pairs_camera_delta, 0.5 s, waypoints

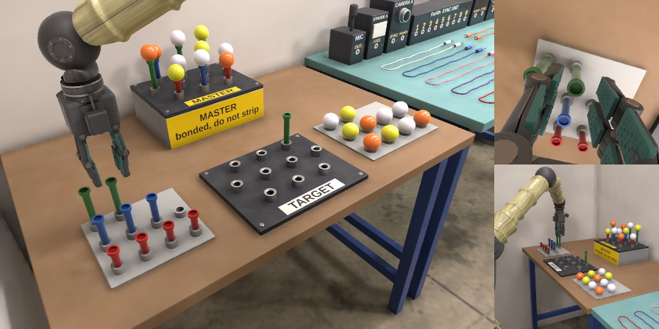R -258 6 708, 4 83 56, 83 -34 45, 39. Camera 514, -4 -83 -56

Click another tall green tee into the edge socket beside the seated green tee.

position x=+1 y=+22 z=+16 rotation rx=+0.0 ry=-0.1 rz=+0.0
